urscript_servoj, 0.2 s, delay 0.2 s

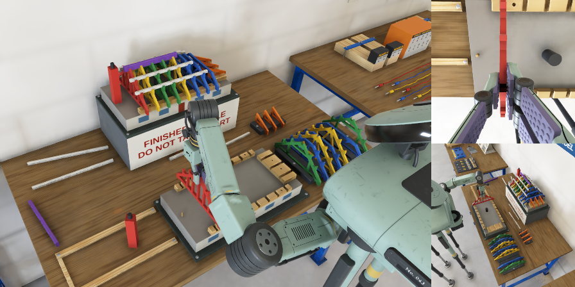R joints -96 109 66 108 63 105 -20, 557 247 207, -1 0 -100, 0 -100 0, 7. Torso joints 616. Base. Camera -60 701 1062, 57 -46 -68, -58 -81 7
servoj([-1.6728, 1.9087, 1.1602, 1.8926, 1.1032, 1.8300, -0.3483])
rq_move(240)
set_torso([0.616])
set_base([0.000, 0.000, 0.0000])

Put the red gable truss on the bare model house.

servoj([-1.6833, 1.8992, 1.1884, 1.9209, 1.1219, 1.7941, -0.3478])
rq_move(255)
set_base([0.000, 0.000, -0.0001])
